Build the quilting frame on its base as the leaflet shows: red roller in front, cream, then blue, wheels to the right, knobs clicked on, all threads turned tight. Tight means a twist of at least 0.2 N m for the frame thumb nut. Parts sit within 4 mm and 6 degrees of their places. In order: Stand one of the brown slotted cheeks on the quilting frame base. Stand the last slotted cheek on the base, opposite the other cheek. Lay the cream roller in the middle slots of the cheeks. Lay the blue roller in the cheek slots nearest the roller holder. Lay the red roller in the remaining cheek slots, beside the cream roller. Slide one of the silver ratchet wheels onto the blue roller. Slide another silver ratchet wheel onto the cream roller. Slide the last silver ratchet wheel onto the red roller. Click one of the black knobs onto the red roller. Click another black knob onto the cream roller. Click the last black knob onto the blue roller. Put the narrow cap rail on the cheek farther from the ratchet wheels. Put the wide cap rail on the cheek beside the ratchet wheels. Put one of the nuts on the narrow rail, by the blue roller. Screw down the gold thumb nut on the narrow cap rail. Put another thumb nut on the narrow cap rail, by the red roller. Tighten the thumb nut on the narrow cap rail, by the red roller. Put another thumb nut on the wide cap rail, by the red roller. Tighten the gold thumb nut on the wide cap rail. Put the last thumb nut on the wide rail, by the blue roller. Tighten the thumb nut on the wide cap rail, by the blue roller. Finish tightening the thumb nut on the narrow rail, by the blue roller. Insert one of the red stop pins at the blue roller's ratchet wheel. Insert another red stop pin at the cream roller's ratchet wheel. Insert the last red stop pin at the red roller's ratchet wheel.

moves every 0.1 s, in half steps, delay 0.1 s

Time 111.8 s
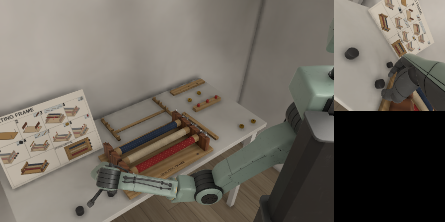C539 R451748432525594522435500576026t519525648i520588650m508553589r486549579e543711407

R502540500
R500536500
R500524500
R500508500500500500500
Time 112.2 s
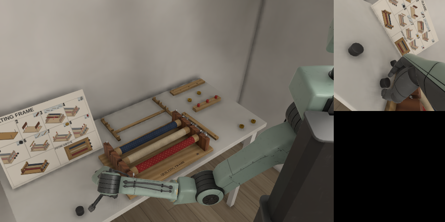C539 R451756432526594522435500576026t519525648i520588650m508553589r486549579e545712407

hold
hold
Rt500501500
Rt500505500i500496500
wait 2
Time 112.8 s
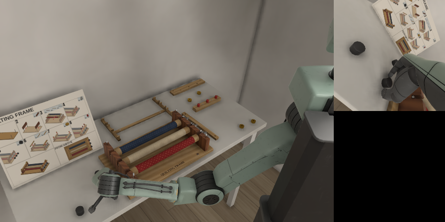C539 R451756432526594522435500576023t519527648i520586650m508553589r486549579e544712407

Rt500503500i500496500
Rt500503500i500496500
Rt500503500i500496500
Rt500503500i500496500
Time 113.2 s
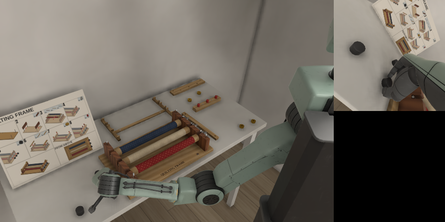C539 R451756432526594522435500576018t519531648i520583650m508553589r486549579e544712407

Rt500504500i500496500
Rt500499500i499500500
Rt500505499i500494499m500500499r500500499
Rt501512497i502488497m501500496r500500496
